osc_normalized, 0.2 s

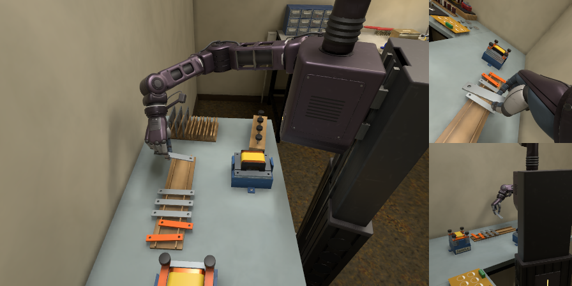R 424 117 155, -19 -2 -98, -30 95 4, 6, tips 13 27 104, 13 55 105, 6 37 53, -9 35 47, -18 35 43. Base. Camera 115 569 662, 26 -71 -66, -94 -35 1

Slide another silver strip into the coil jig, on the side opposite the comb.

[-0.163, -0.055, -0.027, -0.027, 0.052, 0.000, 1.00, 0.000, 0.000, 0.000, 0.000, 0.000, 0.000, 0.000, 0.000, 0.000, 0.000, 0.000, 0.000, 0.000, 0.000, 0.000, 0.000, 0.000, 0.000]
